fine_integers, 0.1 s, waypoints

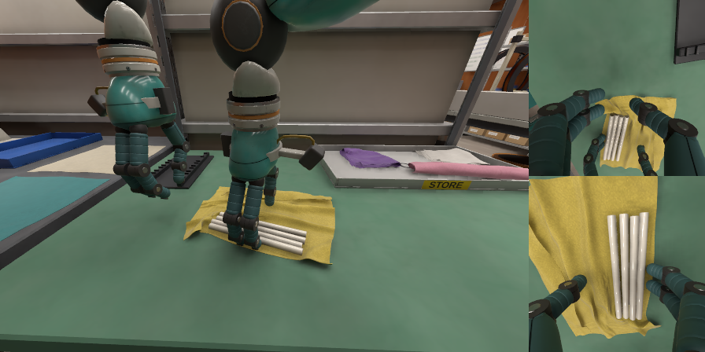R 442 6 24, 10 -3 -99, -93 35 -10, 75, tips 0 -47 145, 12 45 146, -12 46 147. L 466 152 74, -2 -6 -100, 97 -26 0, 30, tips 0 25 146, 12 -23 147, -12 -23 147. Base. Head 0 26. Camera 200 0 212, 90 0 -44, 0 -100 0
44234,642,2373,-17537,25278,-1221,7522,0,-4711,14537,1152,4489,14648,-1151,4554,14657,46560,15209,7428,24652,18865,-805,3042,0,2460,14586,1151,-2278,14661,-1152,-2304,14698,0,0,0,-23,4508

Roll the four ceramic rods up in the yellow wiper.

45273,269,2375,-17704,25253,-1269,7527,0,-4699,14524,1152,4526,14648,-1151,4542,14693,46536,15113,7415,24647,19026,-798,2972,0,2455,14591,1151,-2266,14666,-1152,-2257,14717,19,-57,-4,-104,4613
